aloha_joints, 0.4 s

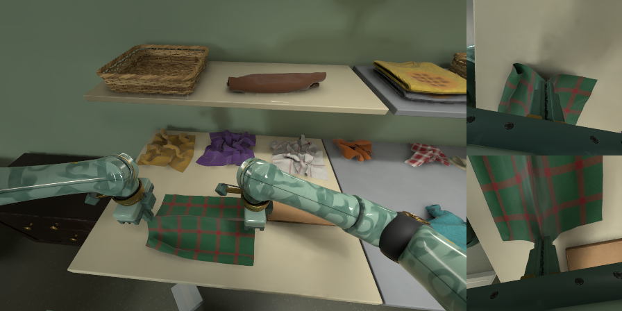R joints 55 15 -73 105 98 -129 33, 371 -20 896, 1 0 -100, 100 5 1, 2. L joints 72 66 -94 124 93 -89 0, 356 284 896, 2 0 -100, 100 4 2, 2. Torso joints 371. Base. Head 6 46. Camera 135 8 1409, 69 7 -72, 10 -99 0
[1.258, 1.144, -1.633, 2.161, 1.616, -1.546, 0.002, 0.02, 0.958, 0.266, -1.272, 1.837, 1.718, -2.246, 0.570, 0.02, 0.371, 0.000, 0.000, 0.000, 0.101, 0.800]

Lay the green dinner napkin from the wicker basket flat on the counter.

[1.362, 1.152, -1.586, 2.180, 1.736, -1.640, 0.008, 0.03, 1.070, 0.271, -1.259, 1.877, 1.836, -2.310, 0.668, 0.03, 0.371, 0.000, 0.000, 0.000, 0.101, 0.801]
